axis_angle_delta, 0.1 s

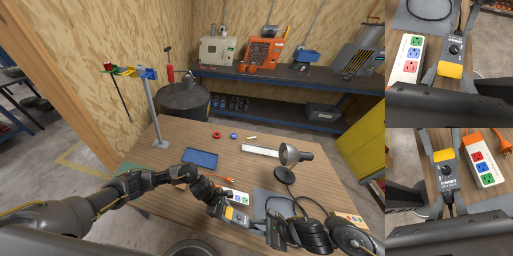R 287 -222 54, 15 58 -80, 97 -23 1, 25. L 319 -123 51, -17 -65 -74, -97 24 0, 49. Base. Camera 132 13 733, 73 11 -68, 16 -99 0

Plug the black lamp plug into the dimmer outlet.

right position: 0.0 0.0 -2.0; rotation: 0.92 0.38 0.08 0.5; gripper: 0.1
left position: 0.0 0.1 -1.8; rotation: 0.92 0.34 0.17 0.5; gripper: 4.0
base: 0.0 0.0 0.0
